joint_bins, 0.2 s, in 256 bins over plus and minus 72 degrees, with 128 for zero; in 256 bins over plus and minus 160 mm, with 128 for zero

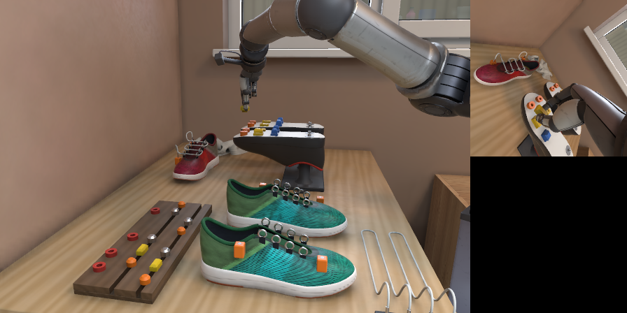R joints 119 18 -96 100 54 -46 17, 127 -626 235, 0 0 -100, -64 -77 -1, 2, tips 13 29 104, 14 50 105, 6 38 53, -9 36 46. Torso joints 743. Base. Camera 855 111 382, -66 -70 -27, -73 68 0

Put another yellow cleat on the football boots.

126 140 127 123 127 128 135 0 128 128 128 128 128 128 128 128 128 128 128 128 128 128 128 128
